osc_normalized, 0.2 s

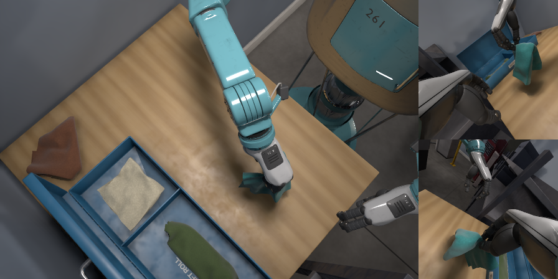R 482 12 1035, 0 1 -100, 28 96 1, 0, tips 17 37 124, 22 52 126, 4 51 125. L 408 194 1003, 16 -19 -97, -95 24 -20, 41, tips 15 -19 124, 21 -75 125, 4 -75 125. Base. Camera 682 18 1773, -22 -20 -96, -69 72 1

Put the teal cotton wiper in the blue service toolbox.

[0.055, -0.092, 0.025, 0.022, -0.011, -0.128, 1.00, 0.000, 0.000, 0.000, 0.000, 0.000, 0.000, 0.000, 0.000, 0.000, 0.000, 0.000, 0.000, 0.000, 0.000, 0.000, 0.14, 0.000, 0.000, 0.000, 0.000, 0.000, 0.000, 0.000, 0.000, 0.000, 0.000, 0.000, 0.000]
